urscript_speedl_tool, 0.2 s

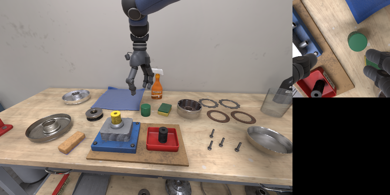R -29 239 552, -1 100 -1, 61 1 79, 79, tips 0 -52 177, 15 50 178, -15 50 178. Camera 432, 0 47 88, 100 0 0

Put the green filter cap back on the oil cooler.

speedl(in_tool([0.017, 0.160, 0.133, 0.00, 0.00, 0.00]), a=5)
rq_move(121)
set_thumb([0.000, 0.000, 0.000])
set_index([0.000, 0.000, 0.000])
set_middle([0.000, 0.000, 0.000])
